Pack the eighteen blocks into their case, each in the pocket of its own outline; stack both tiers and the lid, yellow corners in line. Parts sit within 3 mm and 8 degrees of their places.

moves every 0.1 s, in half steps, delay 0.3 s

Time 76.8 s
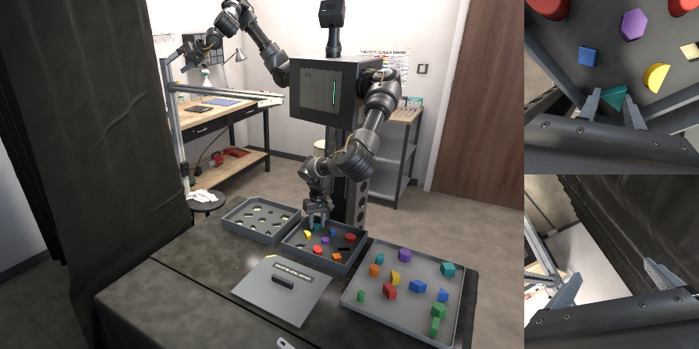C526 R401539612414550507469459414110e469480660 L549696530500600500402500480046e568600477

L502484500
L502458500
L511436487500496500500
L529432465500490500500
L550446437500484500500
L564472419500482500500e602458438
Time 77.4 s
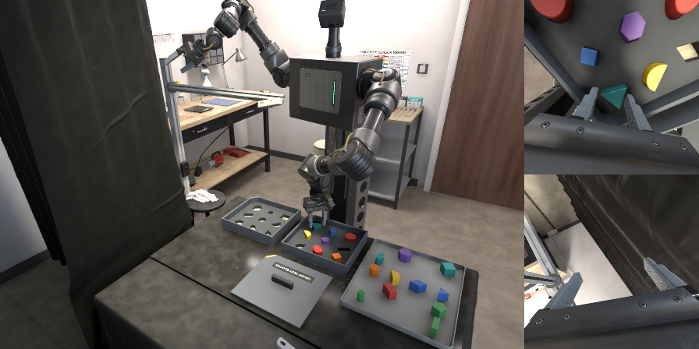C526 R401539612414550507469459414110e469480660 L549692529500600500402500480048e567598477

L573492410500484500500e625464441
L575500410500484500500
L573500410500484500490
L573498410500482500500
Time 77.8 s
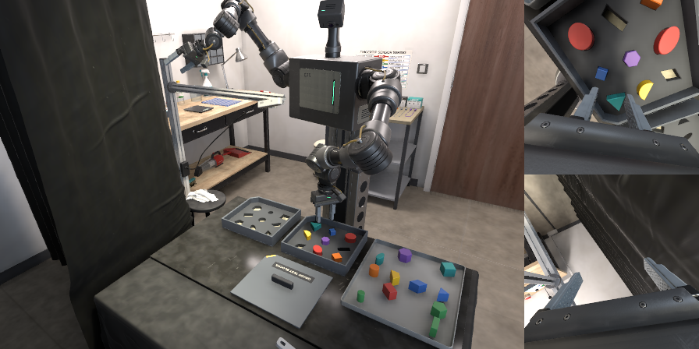C526 R401540612414550507469459414110e469480661 L557682519500600500404500471048e578588467

L572498412500482500500
L574500412500484500500
L573502410500484500500e617462502
L573500410500484500500
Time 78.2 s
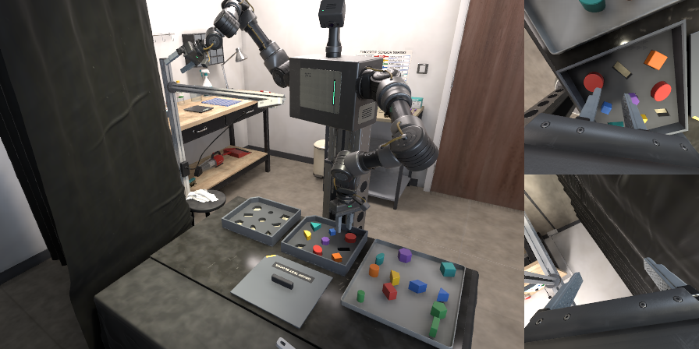C526 R401539612414550507469459414110e469480660 L572682501500600500408500460038e606582459

L571500410500482500500
L571498410500482500500
L571500410500482500500
L573500410500484500500
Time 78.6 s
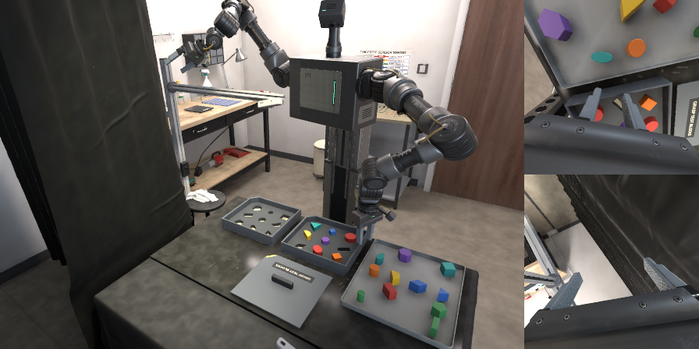C526 R402539612414550507469459414110e469480661 L586682483500600500413500450038e630575459

L573504410498484500500
L573506410498484500500
L568510417500484500500e521488508
L559514428500486500500e508494503
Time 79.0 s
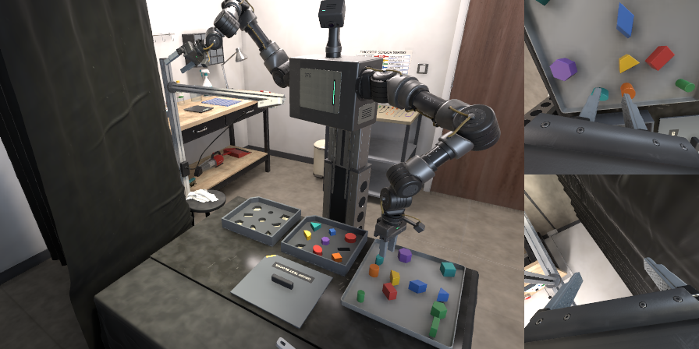C526 R401539612414550507469459414110e469480661 L601682465500600500420500440038e646570463

L541520446498490500500
L525526469
L511524487
L504520496500500500500
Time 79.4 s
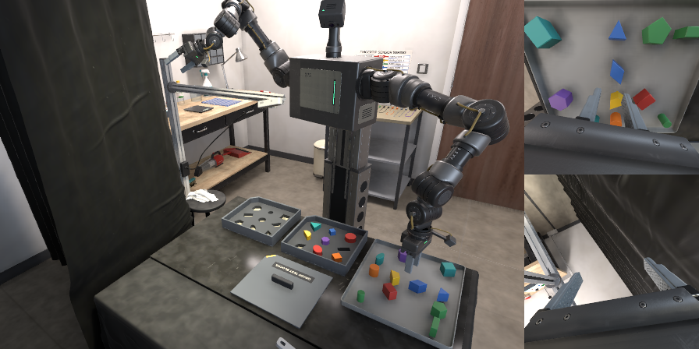C526 R402539612414550507469459414110e469480661 L614684449500600501427500432038e652568465

L502512500
L500506500
hold
hold
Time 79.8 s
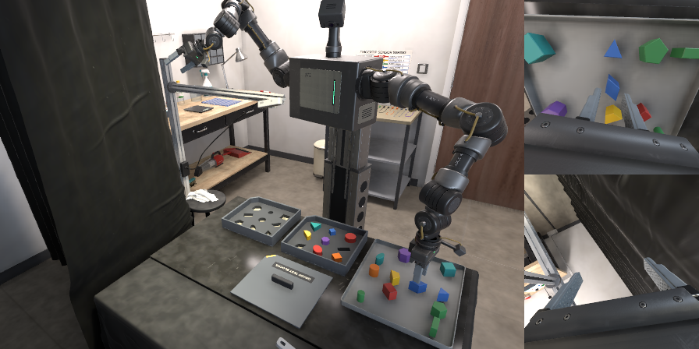C526 R401539612414550507469459414110e469480660 L618688444500600500428500430038e650570465

hold
L498518500
L498534498500498500500
L498538500
L498526498
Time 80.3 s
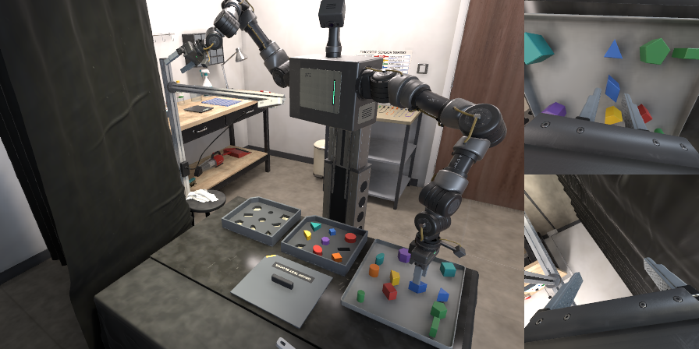C526 R401539612414550507469459414110e469480660 L617689444500600500428500430038e650571465

L500512500
hold
hold
L500500500500500500462
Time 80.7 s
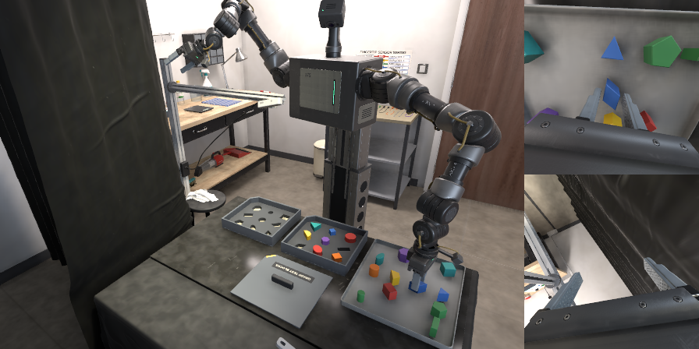C526 R401539612414550507469459414110e469480660 L617696444500600500429500430038e646574464

hold
hold
hold
hold
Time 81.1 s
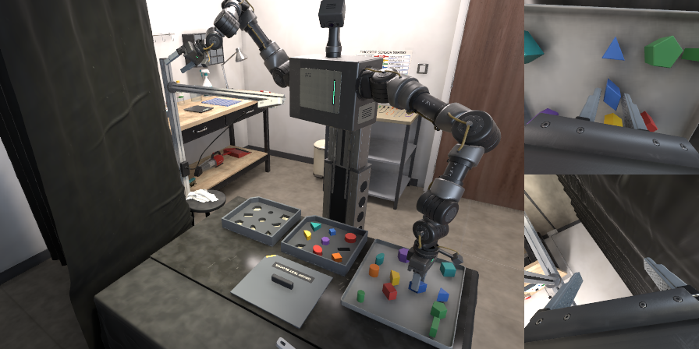C526 R401539612414550507469459414110e469480660 L617696444500600500429500430036e646575464

hold
L500494500
L500470500
L496442502
L477424514500496500500
L453424531500490500500
